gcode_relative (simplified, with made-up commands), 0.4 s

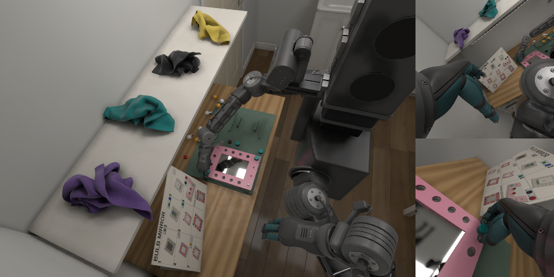R 485 66 56, 0 -2 -100, -7 100 -2, 27, tips 15 26 124, 23 67 125, 6 68 126, -10 40 66. L 71 374 574, 0 0 -100, -100 0 0, 96, tips 15 12 123, 21 -106 124, 4 -106 125, -13 -107 122. Base. Camera 159 537 1250, 28 -47 -84, -93 -36 -11

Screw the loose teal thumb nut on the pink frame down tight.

T1 G91 G1 X0.2 Y-0.2 Z-0.4 A0.5 B0.0 C39.1 S26.0
